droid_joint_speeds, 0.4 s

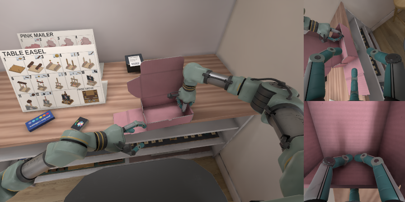R joints 69 36 -83 79 104 -98 96, 557 -248 798, 0 0 -100, 92 -40 0, 10, tips 0 -14 145, 10 3 144, -13 7 147. L joints 30 41 -57 135 58 -63 89, 383 4 889, 34 -75 -56, -91 -12 -40, 70, tips 0 43 147, 37 -21 146, -38 -22 147. Torso joints 373. Base. Head -8 49. Camera 103 -11 1405, 65 -9 -75, -14 -99 0

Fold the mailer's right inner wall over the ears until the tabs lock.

[0.00, 0.04, -0.01, 0.09, 0.00, -0.01, 0.05, 1.00, 0.000, 0.000, 0.000, 0.000, 0.000, 0.000, 0.000, 0.000, 0.000, -0.04, 0.00, -0.01, 0.03, -0.14, -0.10, 0.00, 0.51, 0.000, 0.000, 0.000, 0.000, 0.000, 0.000, 0.000, 0.000, 0.000, 0.000, 0.000, 0.000, 0.000, 0.00, 0.00]
